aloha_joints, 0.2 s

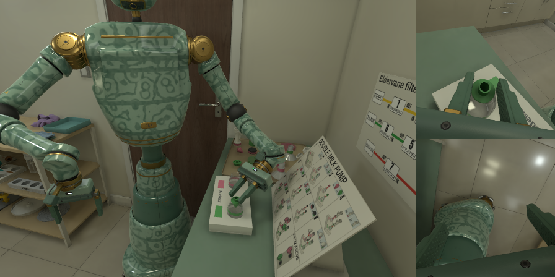R joints 37 46 -70 101 77 -91 80, 362 -242 864, 0 0 -100, 0 -100 0, 110. L joints 12 29 -6 71 118 -82 113, 456 259 904, 34 -81 -47, -92 -39 1, 32. Torso joints 464. Base. Camera 976 12 1366, -88 25 -40, 27 96 0
[0.205, 0.514, -0.108, 1.233, 2.052, -1.426, 1.970, 0.29, 0.652, 0.811, -1.213, 1.771, 1.344, -1.589, 1.397, 1.00, 0.464, 0.000, 0.000, 0.000]

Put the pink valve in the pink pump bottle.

[0.199, 0.526, -0.102, 1.241, 2.064, -1.432, 1.974, 0.29, 0.652, 0.811, -1.213, 1.771, 1.344, -1.589, 1.397, 1.00, 0.464, 0.000, 0.000, 0.000]
